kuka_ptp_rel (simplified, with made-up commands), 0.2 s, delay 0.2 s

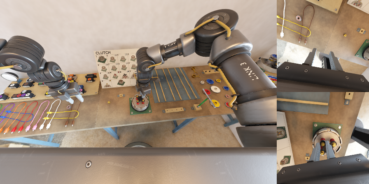R joints 102 1 -118 98 -61 8 73, 478 -29 112, 0 0 -100, -91 -41 0, 19. L joints 118 54 -120 135 -74 6 0, 385 345 194, 0 0 -100, 22 -98 0, 43. Torso joints 758. Base. Head 0 54. Camera 123 0 640, 58 0 -81, 0 -100 0

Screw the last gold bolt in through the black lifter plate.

R: PTP_REL {A1 2.48, A2 -1.58, A3 -3.85, A4 0.68, A5 4.57, A6 1.46, A7 -23.50}
R: GRIP(18.7)
L: PTP_REL {A1 0.14, A2 0.14, A3 0.02, A4 0.16, A5 -0.06, A6 0.07, A7 0.03}
